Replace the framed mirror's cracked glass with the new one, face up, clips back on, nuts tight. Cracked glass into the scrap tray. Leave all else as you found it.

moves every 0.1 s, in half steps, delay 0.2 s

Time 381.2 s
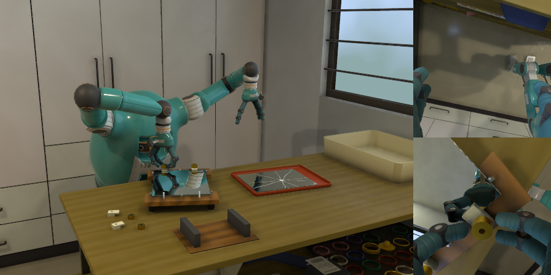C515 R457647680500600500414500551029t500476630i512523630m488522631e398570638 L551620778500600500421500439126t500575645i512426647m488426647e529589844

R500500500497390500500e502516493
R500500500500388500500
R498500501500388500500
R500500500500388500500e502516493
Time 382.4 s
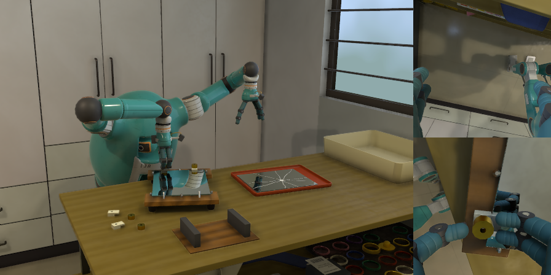C515 R457647680500600500539500408029t500476630i512523630m488522631e399580634 L551620778500600500421500439126t500575645i512426647m488426647e529589844

R501500502500386500500
R500500500500388500500t500506500i500496500m500496500
R500500500500390500500i500495500m500495500e502516496
R500500500499396498500t500506500m500495500
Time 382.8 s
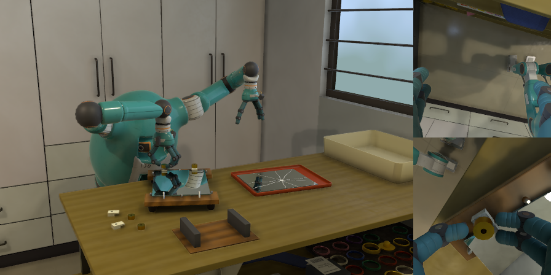C515 R457646680500600500594500466029t500476630i512523630m488522631e400584632 L551620778500600500421500439126t500575645i512426647m488426647e529589844

R500498500499432498500i500495500m500495500
Rt500497500i500495500m500495500
R500500500t500500498i500498499m500498499
Rt500508495i500494497m500493496
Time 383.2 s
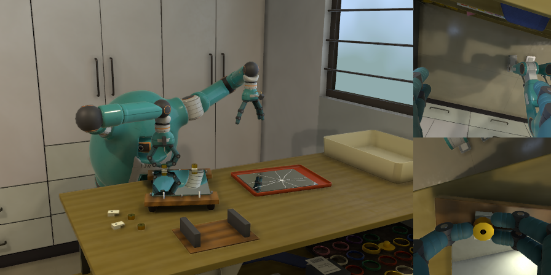C515 R457646680501600500597499525018t500482630i512517630m488517631e400587632 L551620778500600500421500439126t500575645i512426647m488426647e529589843

Rt500512493i500493495m500491494
Rt500506497i500497498m500494496
Rt500507497i500495498m500491496
R498500501t500508497i500494498m500490496
hold
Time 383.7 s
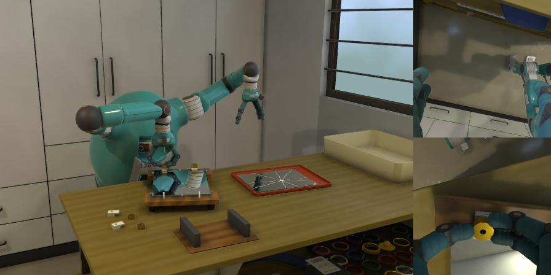C515 R457646680501600500597499525015t500483629i512514629m488517631e400587632 L551620778500600500421500439126t500575645i512426647m488426647e529589843

Rt500509496
R498500501i500493497m500489495
Rt500509495
R498500501501524502500
R498500501501568502500t500508496i500494497e498484504
R498500501501600502500
R498500501500612500500m500490495
R497502500501612502500t500507496e501482507
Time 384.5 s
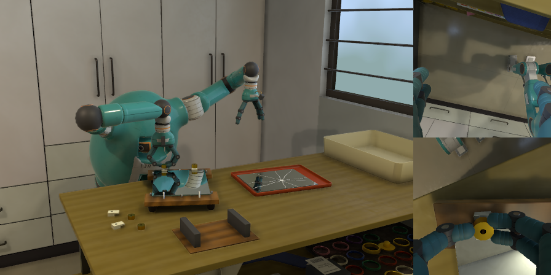C515 R457646680501600500600499503015t500483629i512514630m488517631e399586632 L551620778500600500421500439126t500575645i512426647m488426647e529589843

R497502500501612502500i500495497
R496500501501614502500
R494500500501612502500e498482507
R494502500501614502500
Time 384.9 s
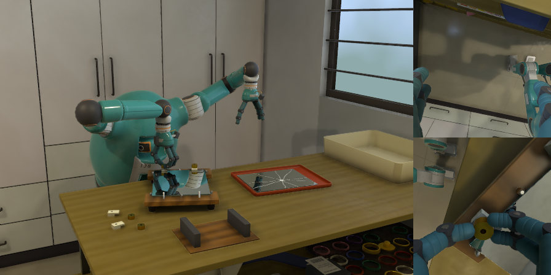C515 R457646680501600500570499429015t500483629i512514630m488517631e399582633 L551620778500600500421500439126t500575645i512426647m488426647e529589844

R496502501501616502500
R496500501501614502500e495478507
R494500502501612502500
R494500502500614500500
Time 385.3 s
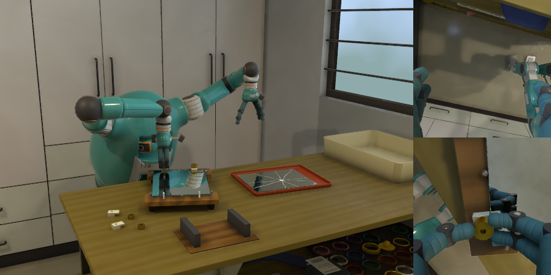C515 R457646680500600500495500400015t500483629i512514630m488517631e399579634 L551620778500600500421500439126t500575645i512426647m488426647e529589844

R495500504502614499500e495482507
R495500504502614499500
R497500505503612500500
R497500505503612500500e498480510
